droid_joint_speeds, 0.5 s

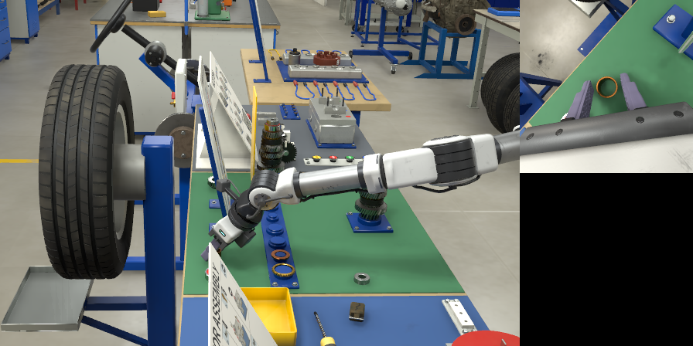R joints -30 91 113 52 59 40 26, 1008 -7 22, 46 -35 -82, -59 -81 1, 43. Torso joints 687. Base. Camera 1024 1284 748, -8 -92 -38, -100 7 4

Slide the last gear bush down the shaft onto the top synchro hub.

[0.00, 0.00, 0.00, 0.00, 0.00, 0.00, 0.00, 1.00, 0.000, 0.000, 0.000, 0.000]
